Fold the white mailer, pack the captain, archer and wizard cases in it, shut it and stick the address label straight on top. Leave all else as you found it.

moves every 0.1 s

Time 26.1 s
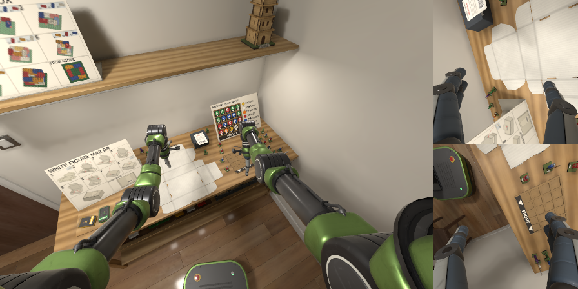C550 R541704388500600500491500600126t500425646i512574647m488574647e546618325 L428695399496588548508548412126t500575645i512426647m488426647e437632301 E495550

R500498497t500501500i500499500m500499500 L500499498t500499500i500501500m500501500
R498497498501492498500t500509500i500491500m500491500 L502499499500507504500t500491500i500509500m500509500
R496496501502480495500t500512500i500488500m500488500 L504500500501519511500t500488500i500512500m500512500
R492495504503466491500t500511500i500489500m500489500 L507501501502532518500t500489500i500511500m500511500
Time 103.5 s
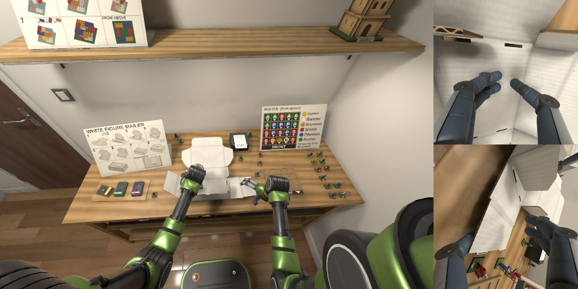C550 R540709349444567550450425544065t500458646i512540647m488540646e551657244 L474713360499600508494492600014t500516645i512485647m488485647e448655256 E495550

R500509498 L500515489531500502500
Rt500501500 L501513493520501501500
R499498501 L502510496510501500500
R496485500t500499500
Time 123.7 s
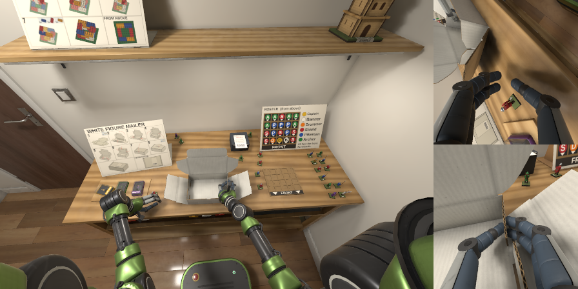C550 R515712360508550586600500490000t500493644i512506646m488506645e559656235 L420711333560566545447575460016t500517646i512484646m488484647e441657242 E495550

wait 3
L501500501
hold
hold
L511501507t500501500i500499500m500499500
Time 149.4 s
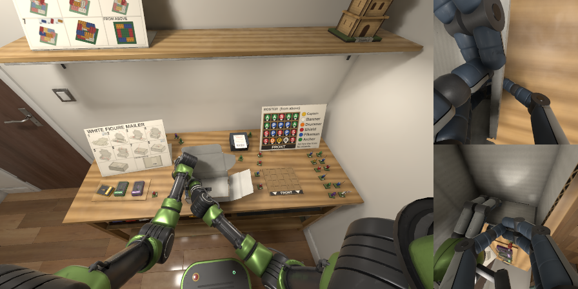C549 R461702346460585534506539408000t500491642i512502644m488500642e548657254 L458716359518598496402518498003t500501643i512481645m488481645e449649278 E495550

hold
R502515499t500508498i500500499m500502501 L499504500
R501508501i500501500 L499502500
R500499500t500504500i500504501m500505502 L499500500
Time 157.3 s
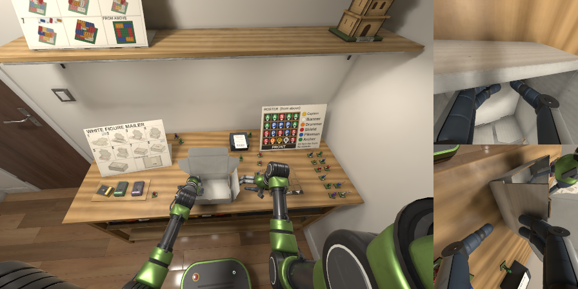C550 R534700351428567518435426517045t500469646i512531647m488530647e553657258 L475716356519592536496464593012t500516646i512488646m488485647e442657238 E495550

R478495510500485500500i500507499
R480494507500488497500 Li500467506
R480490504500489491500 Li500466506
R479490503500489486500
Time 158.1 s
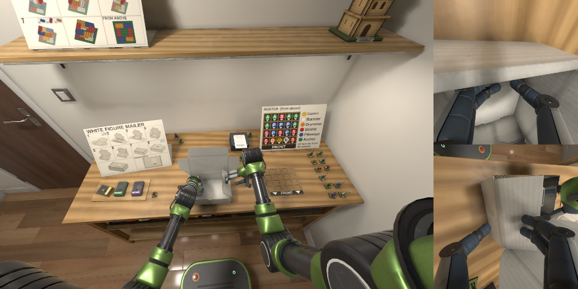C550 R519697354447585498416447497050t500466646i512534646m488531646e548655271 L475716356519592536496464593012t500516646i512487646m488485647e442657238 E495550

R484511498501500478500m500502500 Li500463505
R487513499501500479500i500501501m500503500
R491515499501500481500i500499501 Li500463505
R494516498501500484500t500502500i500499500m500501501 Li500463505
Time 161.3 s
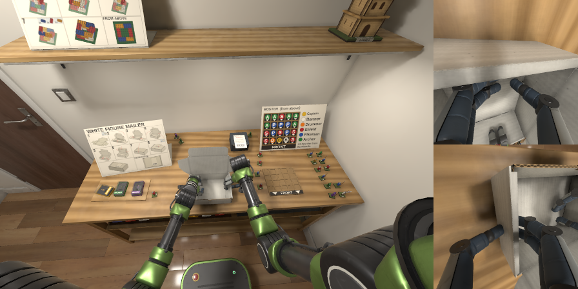C550 R518712355456590499410456496012t500490638i512520646m488519646e547655271 L476715357519591536496464593014t500516646i512484646m488485647e442657239 E495550

R500505499499500510500 Li500468505
R498505499499500498500t500512497i500478490m500474488
R497506499500500484500
R495507498501500475500
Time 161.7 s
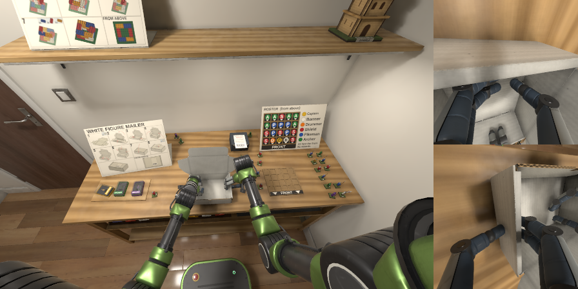C550 R518712355456590498410456496012t500491639i512520646m488520647e547655271 L476715357519591536496464593014t500516646i512484646m488485647e442657239 E495550

R495508498501500470500t500514494i500481492m500477490 Li500469506
R496509499501500475500
R498510499500500485500
Li500469505
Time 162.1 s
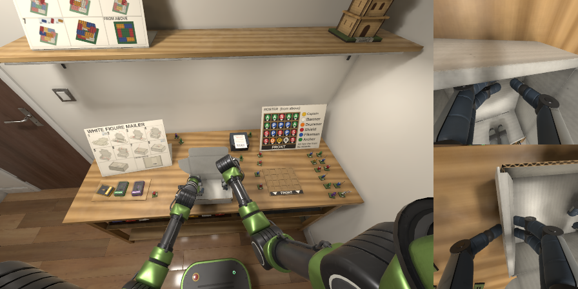C550 R518712355484599501401484496013t500488641i512518644m488518645e542653275 L476715357519591536496464593014t500516646i512485647m488485647e442657239 E495550

hold
hold
R500507499499500497500t500509496i500491497m500489497
R499504500499500495500t500499500i500499500m500499500
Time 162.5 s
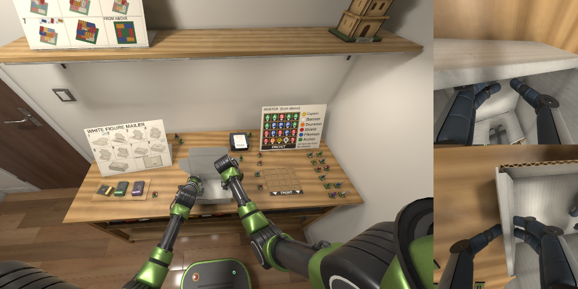C550 R517712355486599500401486496014t500487641i512518644m488518645e542653275 L476715357519591536496464593013t500516646i512485647m488485647e442657239 E495550

R498503500499500494500t500499500i500501500m500501500
R498504500500500493500t500499500i500502500m500502500
R496505500500500493500
R494505500500500492500t500501500i500499500m500499500
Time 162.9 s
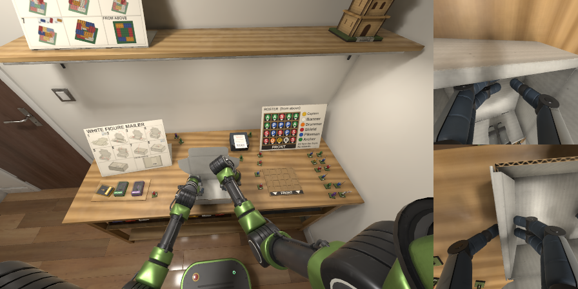C550 R517712354495600500400495496020t500484641i512521644m488521645e540653276 L476715357519592535496465593014t500516646i512485647m488485647e442657239 E495550

R494507500500500492500t500502499
R496510499500500492500t500497503i500501502m500501501
R497510499500500494500t500507499i500495500m500494499
R498509500500500496500t500518493i500487496m500486496
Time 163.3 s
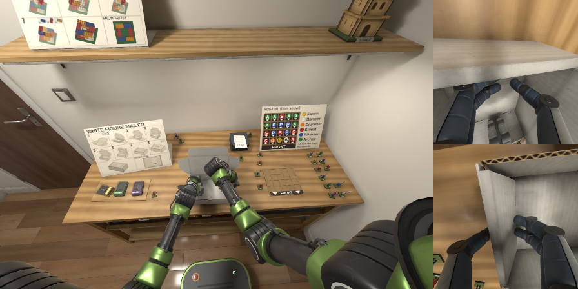C550 R516715354504600500400504496022t500481643i512521645m488520645e537651278 L476715357519592535496465593014t500516646i512485647m488485647e442657239 E495550

Rt500526487i500481493m500481493
R500505500
R500504500t500526487i500483494m500482494
Rt500525488i500485495m500485495
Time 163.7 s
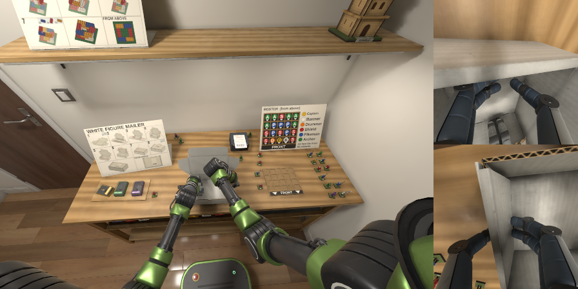C550 R516716355505600500400505496012t500485641i512514643m488513643e536651279 L475715357519592535496465593014t500516646i512485647m488485647e441657239 E495550

R499502500500500502500i500488496
R498501500500500505500m500490497
R498500500500500510500t500521490i500492498m500491498
R499500500499500516500i500491497
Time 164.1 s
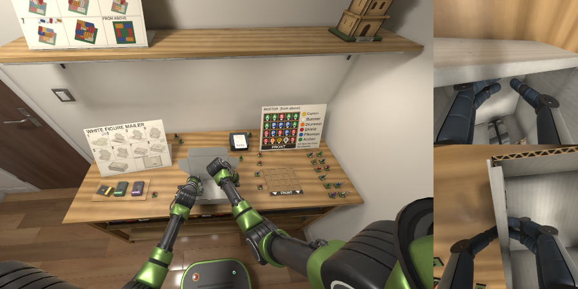C550 R517716354498600500400498496004t500489640i512510643m488510643e538652277 L475715356519592535496465593014t500516646i512485647m488485647e442657239 E495550

R501500500499500520500m500490497
R502500500499500522500i500490496m500489496
R502500500499500522500i500489495m500488495
R502499500499500521500t500518491m500487494
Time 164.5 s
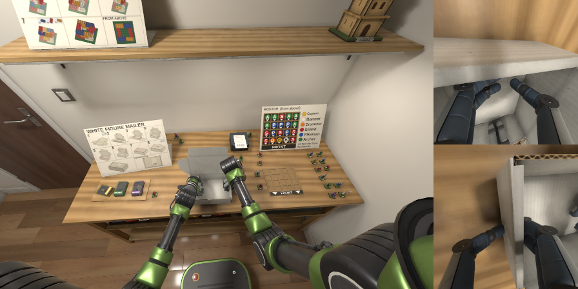C550 R518716354472596499404472496003t500492640i512512644m488512645e543654273 L475715356519592535496465593014t500516646i512485647m488485647e442657239 E495550

R502499500500500518500i500487494 Li500468505
R501499500500500515500m500486493 Li500468504
R501498500500500510500
R500498500500499504500t500515492i500485492m500484492
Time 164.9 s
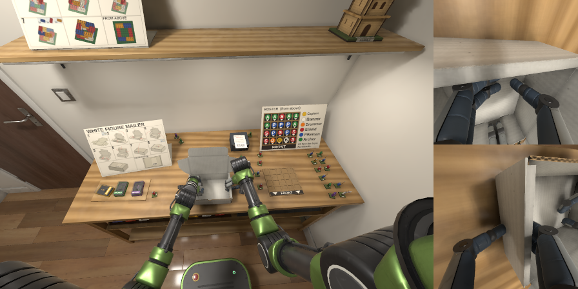C550 R518716354457590498410457497003t500493639i512513645m488513645e547655271 L476715356519592535496465594014t500516646i512484646m488485647e442657238 E495550

R498498501501500493500 Li500469505
R496498500501500482500 L499510496
R495499500502500475500
R495500500502500474500
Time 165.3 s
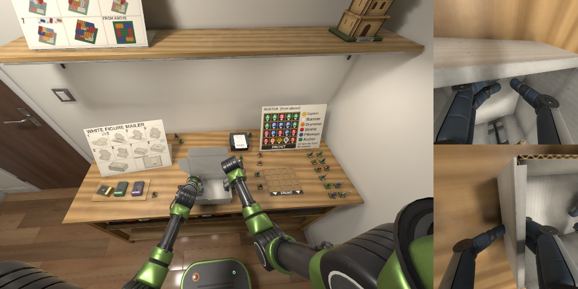C550 R518716354478598499403478496003t500492640i512513644m488512645e544654273 L475715357519592535496465593014t500516646i512484646m488485647e442657239 E495550

R496500500501500482500
Li500470506
hold
hold
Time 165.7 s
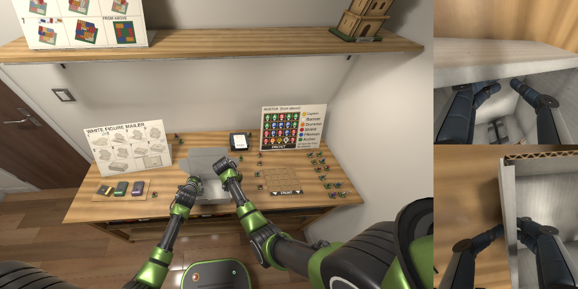C550 R518716354489599500401489496003t500492640i512512644m488512644e541653275 L476715357519592535496465593014t500516646i512484646m488485647e442657239 E495550

R500498500t500513494i500490496m500489495
R500495500t500504499i500496499m500496499 Li500471506
R500495500t500499500i500501500m500501500
Rt500498500i500502500m500502500
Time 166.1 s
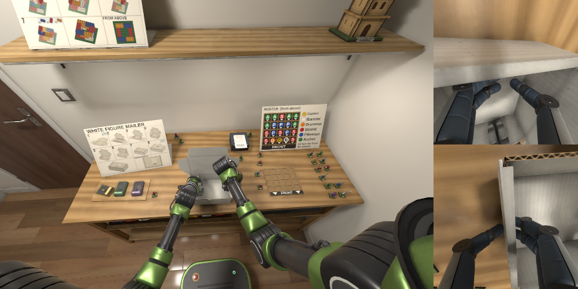C550 R518715354489599499401489496007t500489641i512513644m488513645e541653275 L476715356519592535496465594014t500516646i512484646m488485647e442657238 E495550

Rt500498499i500503499m500503499
R500498500t500497500i500504500m500504500 Li500472506
Rt500488502i500510501m500511501
Rt500486504i500510502 Li500472506
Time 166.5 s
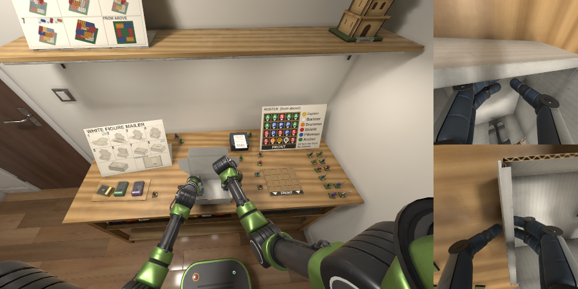C550 R518714355489599500401489496020t500483642i512519645m488519645e541653275 L476715357519592535496465594014t500516646i512485646m488485647e442657239 E495550

Ri500509502m500509502
Rt500493502m500505501 Li500472506
Ri500503501m500503501
Rt500498501
Li500473506
hold
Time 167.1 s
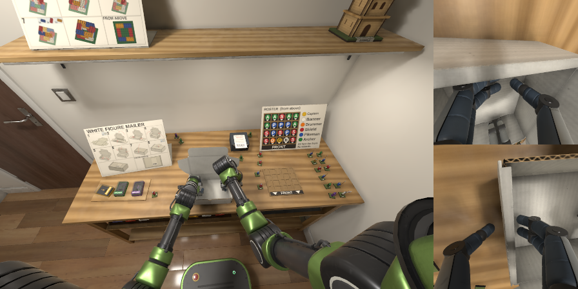C550 R518714355489599500401489496037t500472646i512526646m488526647e541653275 L476715356519592535496465594014t500516646i512485646m488485647e442657239 E495550

hold
hold
R501491499500500504500 L499498498
R501480499500500507500 L499485499
R502465500500500510500 L500469498
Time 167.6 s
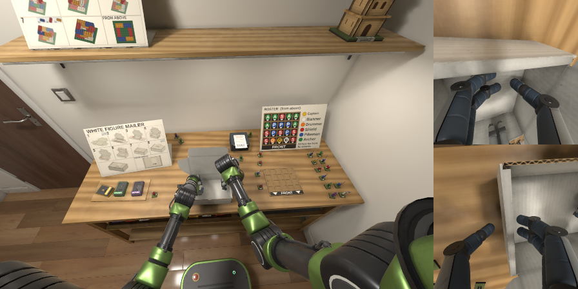C550 R518710354484599500401484496037t500472646i512526646m488526647e542653274 L476712356519592534496466594022t500516646i512469652m488485647e442657238 E495550

R501458498499500510500 L500457498i500484502
R501467498499500507500 L501456498i500511498
R500484498500500504500 L500465498i500522496
L500479499i500523495
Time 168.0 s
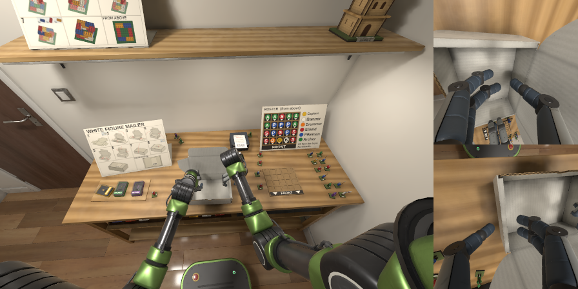C550 R518700354476597499403476496037t500472646i512526646m488526647e543654273 L476698356519592534496466594019t500516646i512475650m488485647e441657237 E495550

R500500500
hold
Li500503499
hold
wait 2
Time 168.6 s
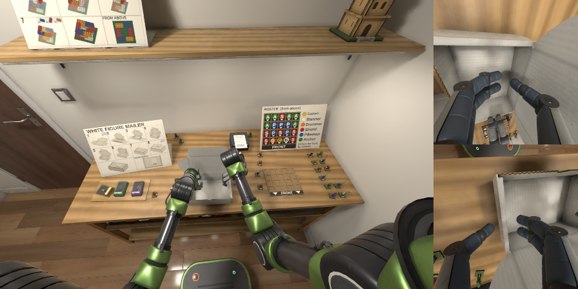C550 R518700354476597499403476496037t500472646i512526646m488526647e544654273 L475697356519592534496466594014t500516646i512485647m488485647e442657237 E495550

R510491493503508508500t500494500i500507500m500507500 L495491492500498505500t500508500i500492500m500492500
R520481486507516518500 L489482485499495510500t500517500i500484500m500484500
R531470478510524527500 L482473478499489511500t500517500i500483500m500483500
R538463474511528532500 L476470475499483508500
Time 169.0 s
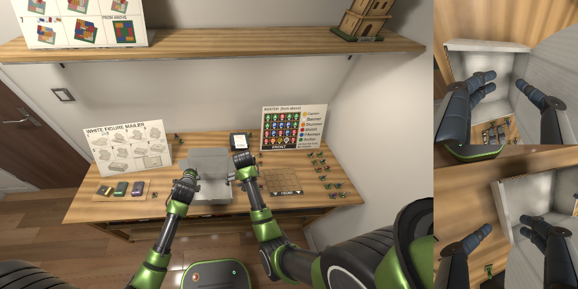C550 R524694350459591511410458509048t500467646i512532646m488532647e549656263 L472692351509593534493466594038t500529646i512473647m488473647e441657234 E495550

R543461475509530535500i500501500m500501500 L471469474500477502500
R545465480506529536500 L469471475501473498500
R541474488504524532500 L472476480502474495500
R534485494502518524500 L478482485503479495500
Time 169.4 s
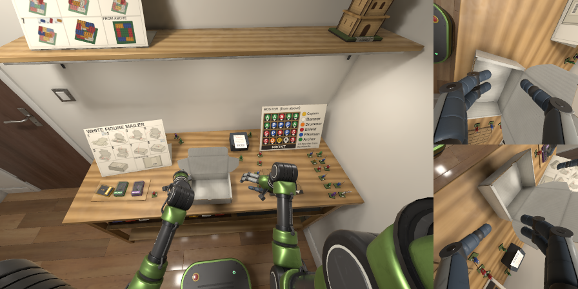C550 R538681344434565538443424531050t500466646i512533646m488533647e551657247 L461681344499593537466465587049t500534646i512467647m488467647e438657230 E495550

R521493498501510514500 L487490492502487497500
L494496496
R502499499500501502500
hold
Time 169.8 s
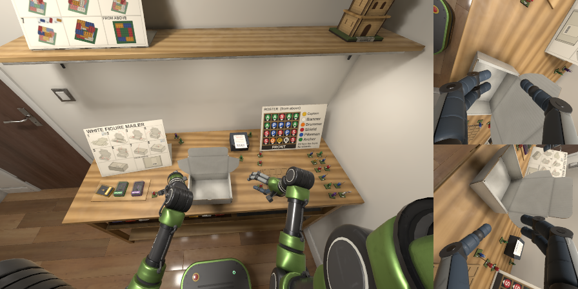C550 R544679344430556545456417535050t500466646i512533646m488533647e551657245 L458679341498592538455465582049t500534646i512467647m488467647e438656228 E495550

hold
hold
R500496499e500496500 L500496499e500496500
R500489499e500490500 L500489499e500490500
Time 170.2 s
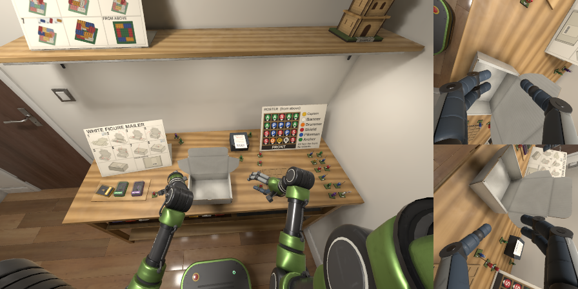C550 R544679344430556545456417535050t500466646i512533646m488533647e551657245 L458679341497593538455465582049t500534646i512467647m488467647e438657228 E495550

R500481499e500482500 L500481499e500482500
R500474499e500477500 L500474499e500477501
R499468499e501475502 L500468499e501475502
R499470499e500475501 L500470499e501475501
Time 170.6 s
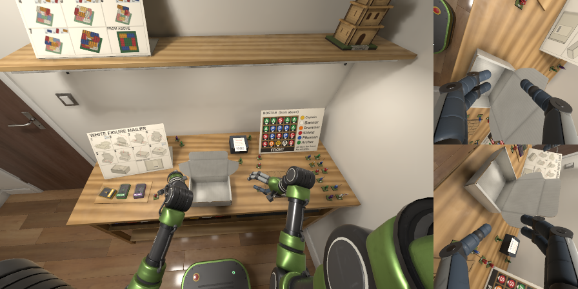C550 R544678344430556545456417535050t500466646i512533646m488533647e551658245 L458677342497592538455465582049t500534646i512467647m488467647e438658228 E495550

R500473499e500475501 L500473499e500475500
R500474499e500475500 L500474499e500475500
R500475499e500475500 L500475499e500475500
R500474499e500475500 L500474499e500475500
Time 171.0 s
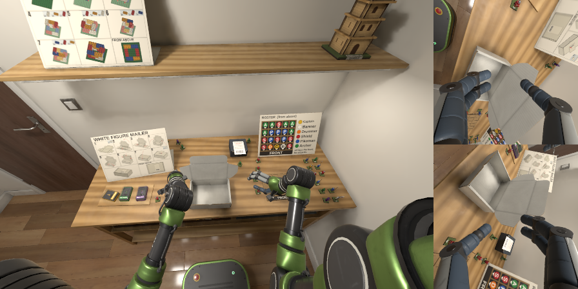C550 R544678344430556545456417535050t500466646i512533646m488533647e551658246 L458677342497592538455465582049t500534646i512467647m488467647e438658228 E495550

R500475499e500475500 L499475499e500475500
R500475499e500475500 L499475499e500475500
R500476499e500475500 L500476499e500475499
R500478499e500475499 L500479498e499475498
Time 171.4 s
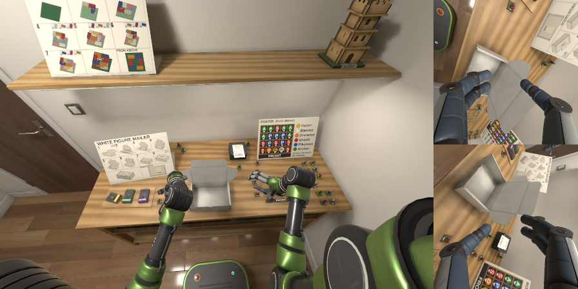C550 R544678344430556545456417535050t500466646i512533646m488533647e551658246 L458677342497592538455465582049t500534646i512467647m488467647e438658228 E495550

R499484499e499478498 L500485498e499478498
hold
L500497499
R500499499
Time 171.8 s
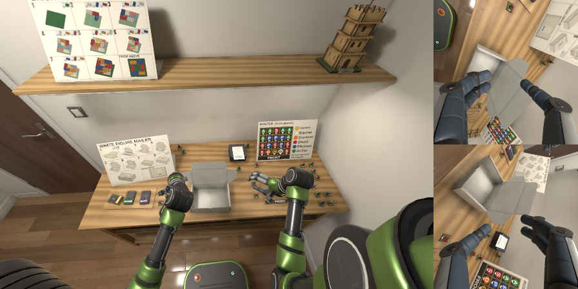C550 R544680344430556545456417535050t500466646i512533646m488533647e551657245 L458679341497593538455465582049t500534646i512467647m488467647e438656228 E495550

hold
hold
hold
B501502498
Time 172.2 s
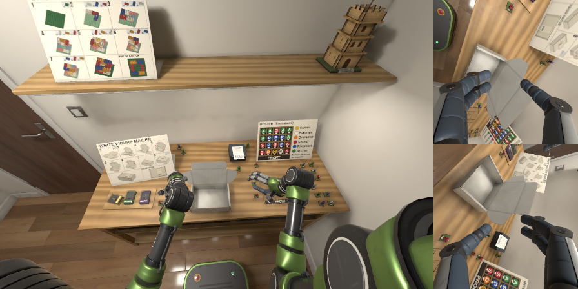C550 R544679344430556545456417535050t500466646i512533646m488533647e551657245 L458679341497593538455465582049t500534646i512467647m488467647e438656228 E495550

B504510488
B510524472
B515538457
B519546447
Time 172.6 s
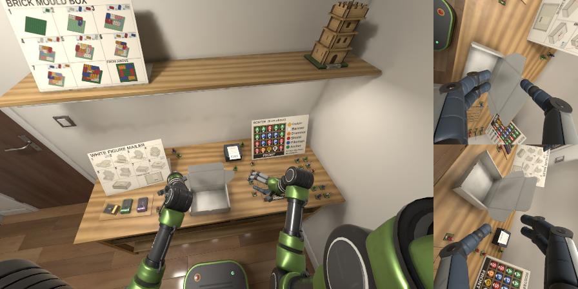C550 R542679344430555545457417535050t500466646i512533646m488533647e547657246 L456678342497592538455464582049t500534646i512467647m488467647e434656229 E494550

B521549443
B520547446
B516539455
B511526469
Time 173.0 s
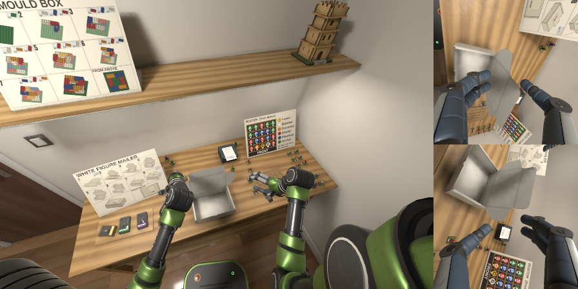C550 R545679343431556545456417535050t500466646i512533646m488533647e556657245 L459679341498593538455466582049t500534646i512467647m488467647e443656226 E495550

B505511485
hold
hold
hold
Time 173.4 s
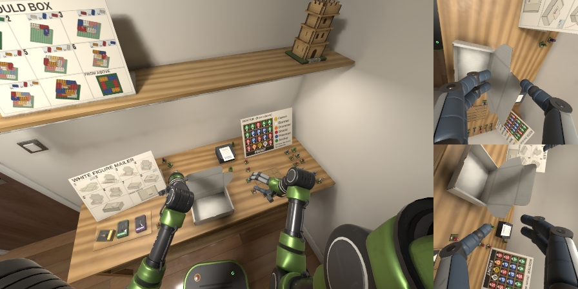C550 R543679343430555545457417535050t500466646i512533646m488533647e549657245 L458679341497592538455465582049t500534646i512467647m488467647e436656228 E495550

hold
hold
hold
hold
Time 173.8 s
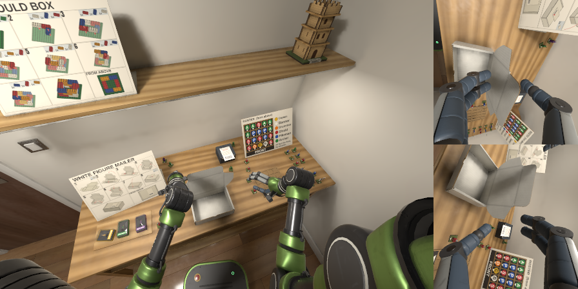C550 R544679344430556545456417535050t500466646i512533646m488533647e552657245 L458679341498593538455465582049t500534646i512467647m488467647e439656228 E495550

hold
hold
hold
hold
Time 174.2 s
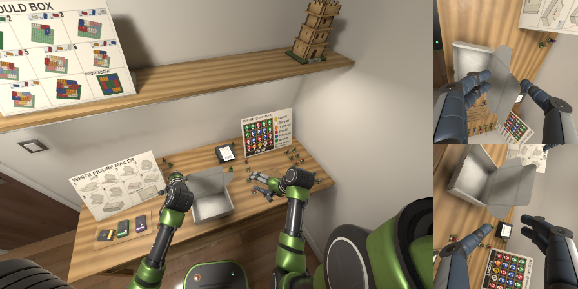C550 R543679344430556545456417535050t500466646i512533646m488533647e550657245 L458679341497592538455465582049t500534646i512467647m488467647e437656228 E495550

E501501
E517510
E545528
E575547
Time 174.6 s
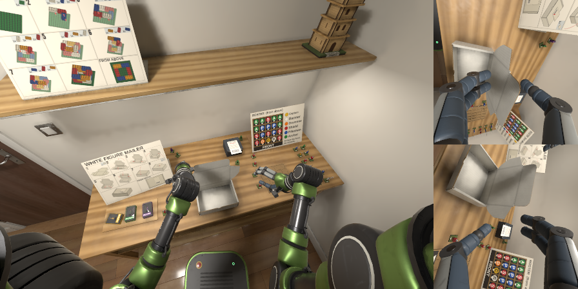C553 R555678339435556552460417539050t500466646i512533646m488533647e552656240 L470678346502593538464465587049t500534646i512467647m488467647e438655235 E501554

E592558
E588555
E563539
hold
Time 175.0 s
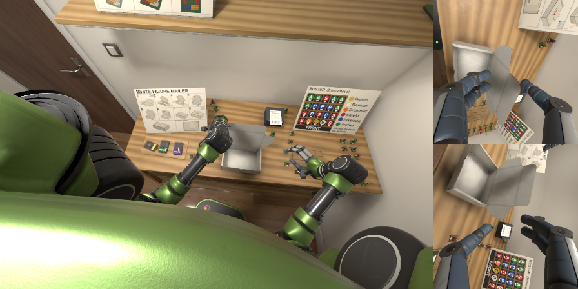C566 R588675318457556571476417550050t500466646i512533646m488533647e551653226 L509675353514592535496465594049t500534646i512467647m488467647e442652260 E520566

hold
hold
hold
hold
hold
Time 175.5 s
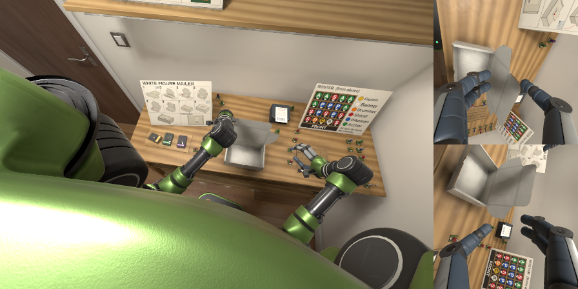C567 R590675315459556572477417551050t500466646i512533646m488533647e551653225 L513674353515593535498465594049t500534646i512467647m488467647e442652261 E522567

L484509502496488496500t500501500i500499500m500499500
L468519505492475491500t500510500i500490500m500490500
L452529509488462486500t500518500i500482500m500482500
L445534511487454483500t500524500i500476500m500476500
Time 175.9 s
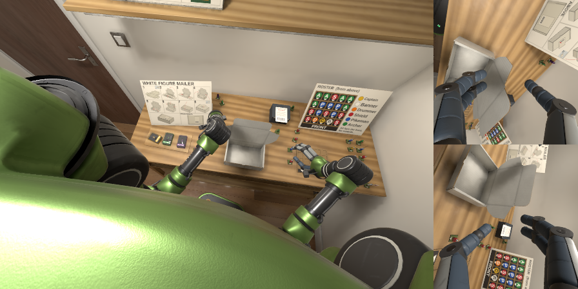C567 R590675315459556572477417551050t500466646i512533646m488533647e551653225 L501682355516594530464478591072t500545646i512456647m488456647e442652260 E522567

L441537513488449482500i500482499
L441538514489446483500m500489499
L441538514491445484500
L441537514492445484500
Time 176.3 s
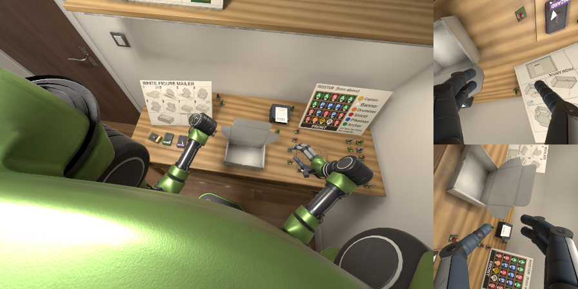C567 R590675316459556572477417551050t500466646i512533646m488533647e551653225 L480696361519594528413502549100t500559646i512442646m488442647e446652259 E522567

L440537513493445485500
L439537512493444486500
L438536510493444487500
L436535508492444488500
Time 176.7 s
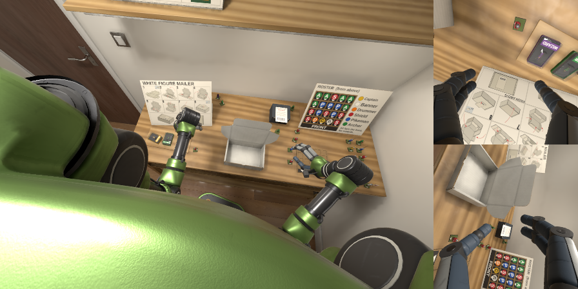C567 R590675315459556572477417551050t500466646i512533646m488533647e551653225 L458709365515594532404522481100t500559646i512442646m488441647e451653265 E522567

L435533506492445488500
L435531503492445489500
L434529499491445489500
L435526496490446489500
